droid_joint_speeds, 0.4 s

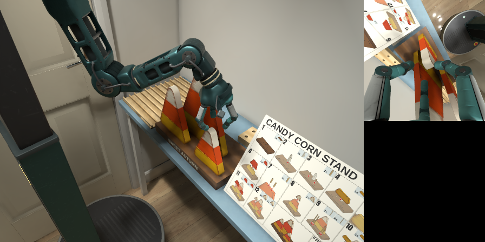R joints 53 10 109 -5 -80 -162, 335 -327 240, 11 5 -99, -35 94 1, 50, tips 0 -34 153, 29 17 152, -29 17 153. Torso joints 827. Base. Camera -182 -746 780, 52 58 -63, 73 -68 -2

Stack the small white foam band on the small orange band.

[0.17, 0.25, -0.13, 0.11, -0.11, -0.15, 0.58, 0.000, -0.014, 0.000, 0.012, 0.007, 0.000, -0.012, 0.007, 0.000, 0.000, 0.000, 0.000, 0.000]
